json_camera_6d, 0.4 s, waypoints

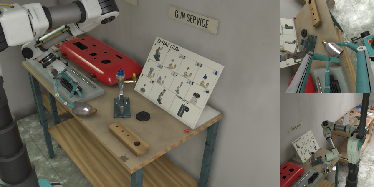R -272 22 1307, 55 77 31, -79 37 49, 77, tips 0 38 165, 42 24 199, -42 25 199. Base. Camera 814, 0 -84 -54
{"arm": {"position": [-0.272, 0.022, 1.307], "rotation": [-0.264, 0.520, -0.813, -0.789, 0.368, 0.492], "gripper": 0.077, "thumb": [0.000, 0.038, 0.165], "index": [0.042, 0.024, 0.199], "middle": [-0.042, 0.025, 0.199]}, "base": [0.000, 0.000, 0.000]}

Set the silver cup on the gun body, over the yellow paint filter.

{"arm": {"position": [-0.273, 0.041, 1.319], "rotation": [-0.264, 0.520, -0.813, -0.789, 0.368, 0.492], "gripper": 0.088, "thumb": [0.000, 0.053, 0.155], "index": [0.041, 0.024, 0.199], "middle": [-0.041, 0.024, 0.199]}, "base": [0.000, 0.000, 0.000]}
